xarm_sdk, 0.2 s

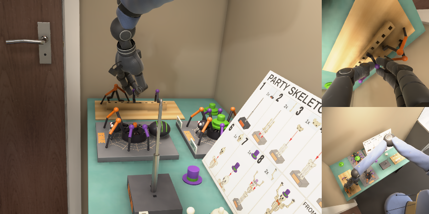R 889 -69 873, 44 16 -88, 6 98 20, 2, tips 0 -13 177, 15 10 178, -15 12 178. Base. Camera 20 -826 1276, 75 55 -37, 61 -79 8
arm.set_servo_cartesian([888.7, -68.6, 872.6, 167.1, 24.8, 170.9])
arm.set_gripper_position(9)
arm.move_thumb(0.0, -12.7, 176.9)
arm.move_index(15.2, 10.2, 178.0)
arm.move_middle(-15.2, 12.4, 178.5)
base.move(0.0, 0.0, 0.0)

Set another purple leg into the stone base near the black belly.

arm.set_servo_cartesian([889.0, -68.3, 874.1, 167.1, 24.8, 170.9])
arm.set_gripper_position(0)
arm.move_thumb(0.0, -10.5, 176.3)
arm.move_index(15.2, 10.2, 177.5)
arm.move_middle(-15.2, 9.8, 177.8)
